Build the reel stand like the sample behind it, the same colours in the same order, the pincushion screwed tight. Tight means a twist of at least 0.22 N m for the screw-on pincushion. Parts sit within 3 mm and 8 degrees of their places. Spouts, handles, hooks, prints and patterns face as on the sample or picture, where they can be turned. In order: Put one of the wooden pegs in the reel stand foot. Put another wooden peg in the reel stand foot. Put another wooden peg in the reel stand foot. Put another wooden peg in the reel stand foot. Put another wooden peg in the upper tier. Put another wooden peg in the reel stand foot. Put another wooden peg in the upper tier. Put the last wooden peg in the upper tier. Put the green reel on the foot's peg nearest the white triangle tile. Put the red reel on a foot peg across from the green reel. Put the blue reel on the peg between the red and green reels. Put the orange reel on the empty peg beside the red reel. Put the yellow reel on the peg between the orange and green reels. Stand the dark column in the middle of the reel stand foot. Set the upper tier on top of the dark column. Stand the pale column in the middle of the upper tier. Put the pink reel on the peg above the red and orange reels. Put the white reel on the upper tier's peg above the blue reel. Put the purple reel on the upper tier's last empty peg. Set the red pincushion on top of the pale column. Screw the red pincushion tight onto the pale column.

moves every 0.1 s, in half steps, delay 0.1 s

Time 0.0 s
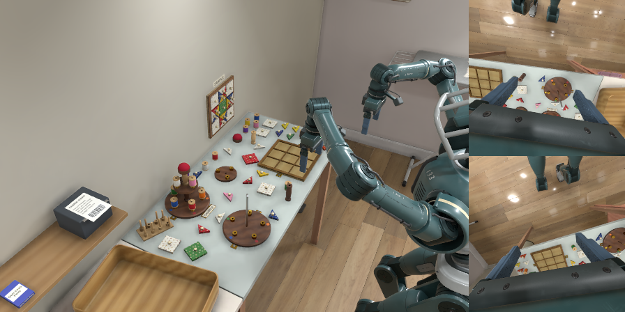C538 R624719580500600500442500418110e692678608 L560721527499600500443500418110e576680455

hold
R500494500 L500494500
R500480500e500482500 L500480500e500482500
R500464500e500464500 L500464500e500464500
R500454500e500454500 L500454500e500454500
R500456500e500456500 L500456500e500456500
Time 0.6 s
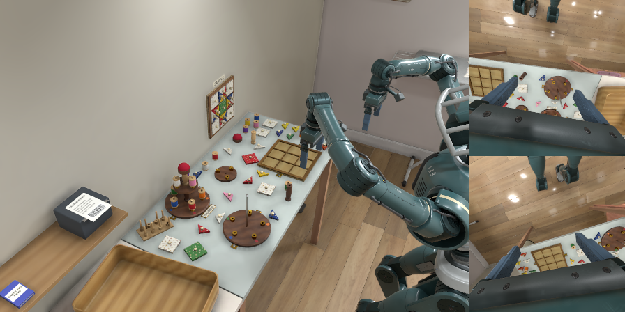C538 R624714580500600500442500418110e692674608 L560716527499600500443500418110e576677455

R500464500e499460502 L500464500e498460499
R500480500e501476503 L500480500e498476499
R500496500 L500496500
L500502500
hold
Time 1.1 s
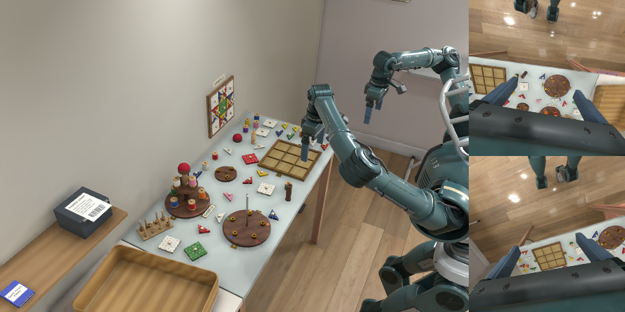C538 R624708580500600500442500418110e692666608 L560710527499600500443500418110e576669455

hold
hold
B502502499
B506505497
B511510494
B517515491
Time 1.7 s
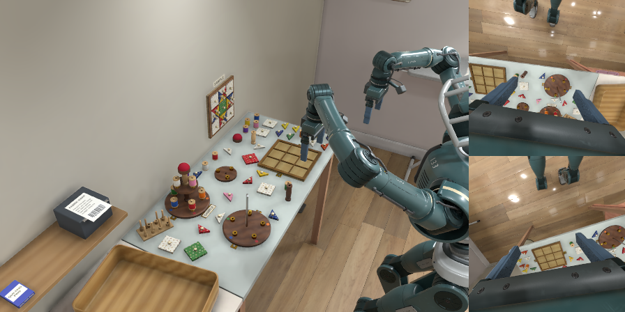C538 R623707580500600500442500419110e691666608 L559710528499600500443500418110e574669455

B522519488
B527523486
B531527484
B535530481
B538532479
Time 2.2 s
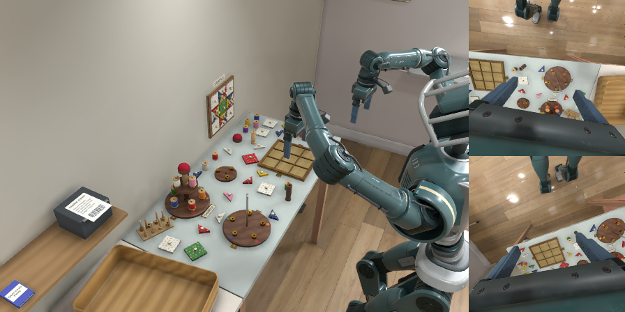C538 R611707581500600500438500421110e680666606 L544710532499600500439500421110e557669459

B540534479
B542536478
B544537477
B544537477
B543537477
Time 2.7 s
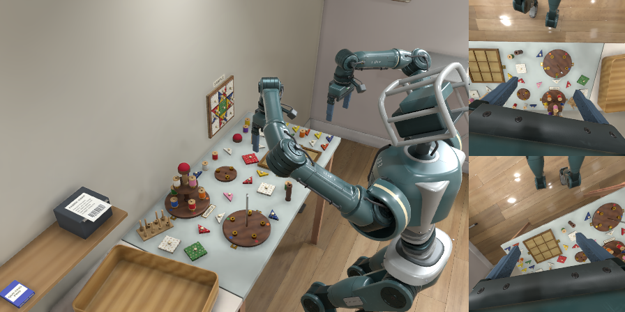C538 R590707584500600500432500427110e661666604 L519710540499600500433500426110e525669467

B542536477
B540534478
B539533480
B535530482
B531527484
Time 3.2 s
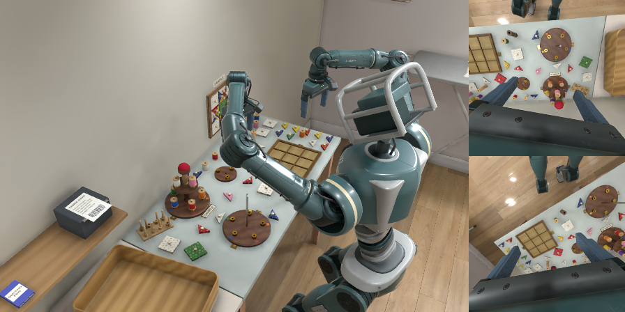C538 R568708589500600500426500432110e641666603 L495710552499600500427500432110e495669478

B527524485
B523520487
B518515490
B512510494
B506506497
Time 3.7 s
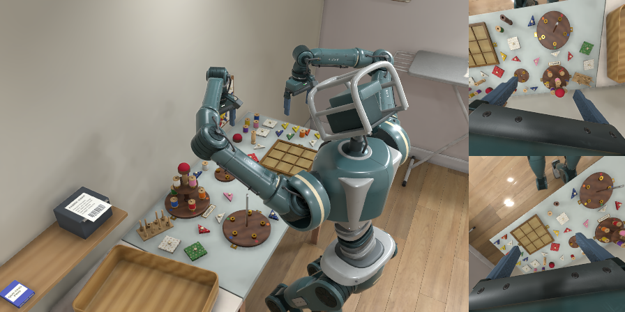C538 R555708593500600500423500436110e628666603 L479710560500600500424500435110e476669486

hold
hold
hold
hold
hold
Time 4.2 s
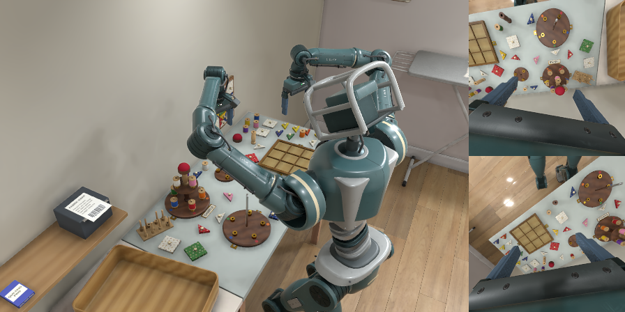C538 R554708593500600500423500437110e627666603 L478710560499600500423500436110e474669487

R511506509500502500500 L491512495500496500500
R527512521500506500500 L483526489500492500500
R547522538500512500500 L469548481500486500500
R565532554500514500500 L457568474500480500500
R574538562500516500500e577540508 L448580470500476500500
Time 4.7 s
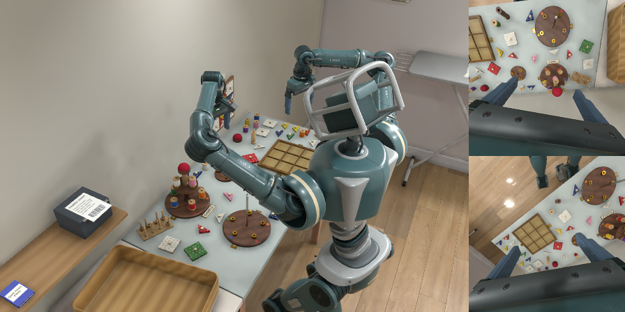C538 R559710598500600500420500440110e633669605 L474715558499600500427500431110e472671484

R578538565500518500500e578542504 L446582469500474500460
R579536563500518500500e575546500 L446582466500474500460
R579538566500518500500e570550497 L446582466500474500460
R578536565501518498500e563550494 L446582469500476500460
R579536566501518498500e560550490 L445582468500476500460
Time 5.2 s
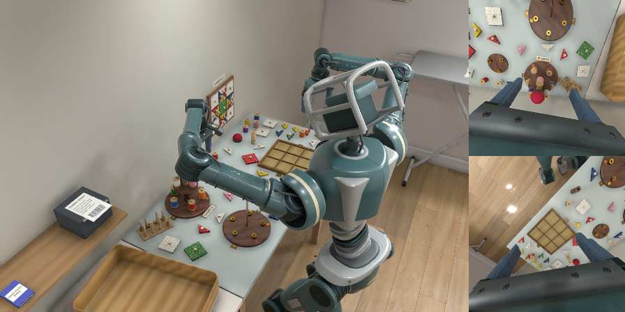C538 R580720615499600499411499454110e653681606 L460737549499600500445500416089e465681475

R579538566500518500500e555548487 L446584466500474500460
R578536565500518500500 L447582467500474500460
R576536564501518498500 L446582469500476500460
R569536559501516498500 L445582468500476500462e491530488
R549530542501512498500 L445582468500474500500e491538488
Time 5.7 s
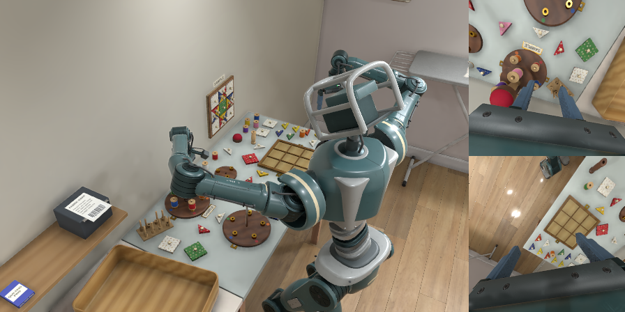C538 R601730632500600499405499469110e667695603 L446759541500600500466500406044e461691469

R528522522 L446582469500474500500e490550489
R511512509500502500500 L446582469500476500500
R502504504 L451574472502478501500
L466558479501484503500
L481536488499492502500
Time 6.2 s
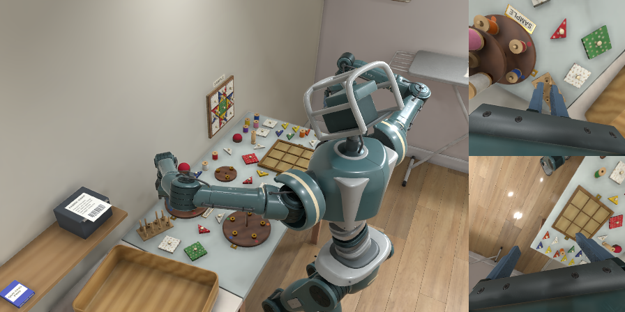C538 R609736638500600499403500475110e671699601 L432781532500600500488500401015e459702467

L493518496500496500500
hold
L500500500
hold
L500500500
L500510500
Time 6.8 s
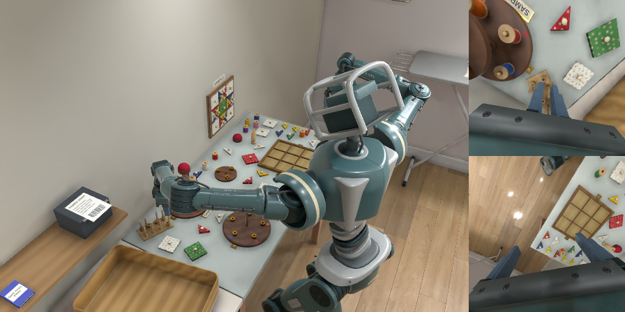C538 R609736638500600499403500475110e671699601 L429786531500600500492500400015e459705467

L500520500
L500534500
L500542500
L500540500
L500526500
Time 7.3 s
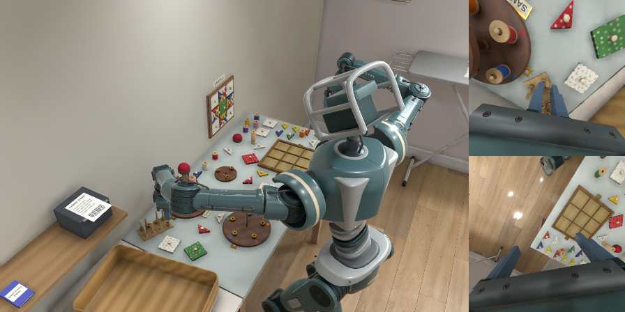C538 R609736638500600499403500475110e671699601 L429793531500600500492500400015e459708469

L500514500
L500508500499500502500
hold
L500500500
hold
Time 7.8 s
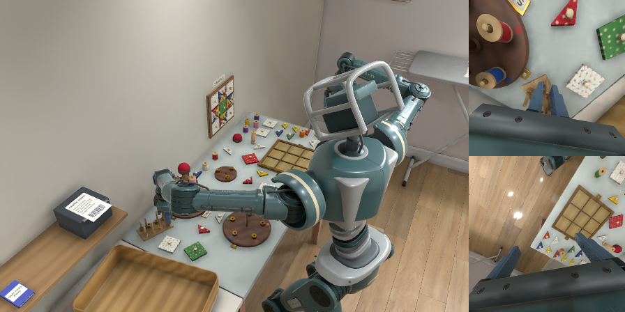C538 R609736638500600499403500475110e671699601 L429797531499600499492499400015e458709470

L500498500500500500485
L500500500
hold
hold
hold
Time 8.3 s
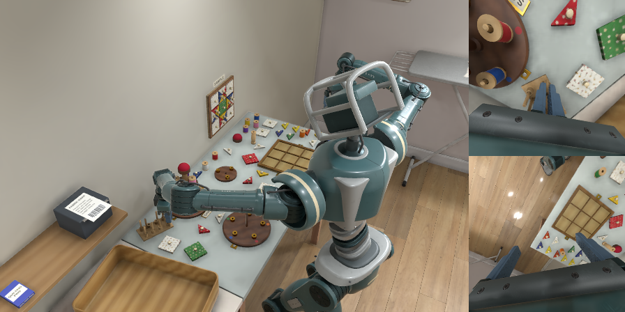C538 R609736638500600499403500475110e671699601 L429797531499600499492499400006e458709470

hold
L500488500
L500472500
L500450500
L504436500e503464483
L531436503
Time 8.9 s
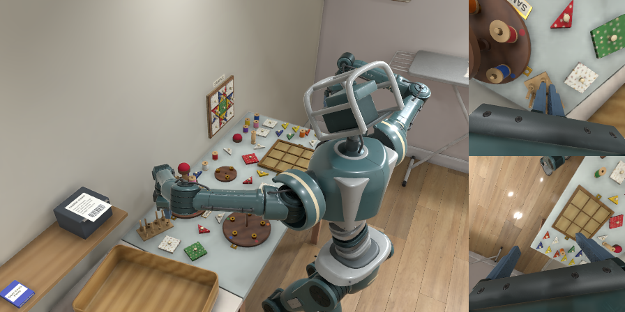C538 R609736638500600499403500475110e671699601 L429789531499600500492500400006e459707468

L562448506
L587474507
L598496509
L603508508
L602512509
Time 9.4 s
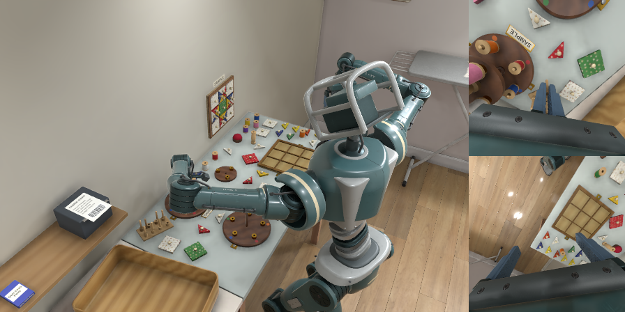C538 R609736638500600499403500475110e671699601 L449781533498600500492499400006e459700463

L604512510
L601512508e501490522
L603512508
L601512508
L596516508
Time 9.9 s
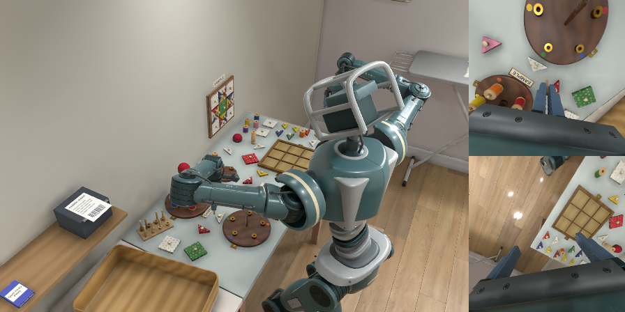C538 R609736638500600499403500475110e671699601 L476784535498600500492500400006e459699468

L585520508
L555526506
L522528502
L506520499
hold
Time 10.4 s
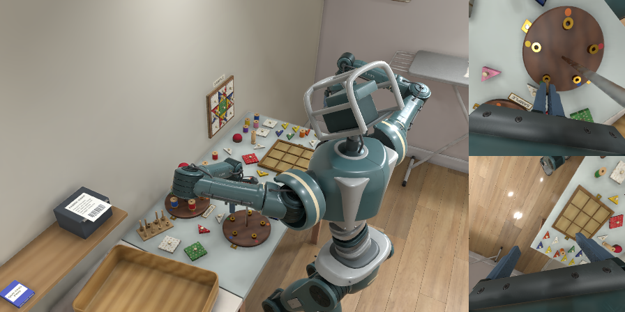C538 R609736638500600499403500475110e671699601 L491790537499600500492500400006e460701478

hold
L499502502
L498508503
L499512502
L500516500
L500516500
